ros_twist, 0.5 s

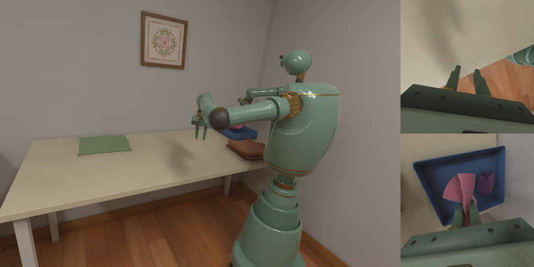R 498 -475 206, 29 -16 -94, 83 -45 33, 11. L 460 265 184, 1 0 -100, -94 -34 -1, 31. Base. Camera -83 1204 564, 48 -82 -31, -84 -53 11

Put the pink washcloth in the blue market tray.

right_twist: {linear: {x: 0.071, y: -0.055, z: -0.042}, angular: {x: -0.03, y: -0.05, z: -0.03}}
right_gripper: {position: 0.005}
left_twist: {linear: {x: 0.000, y: 0.000, z: 0.000}, angular: {x: 0.00, y: 0.00, z: 0.00}}
left_gripper: {position: 0.031}
cmd_vel: {linear: {x: 0.000, y: 0.000}, angular: {z: 0.000}}
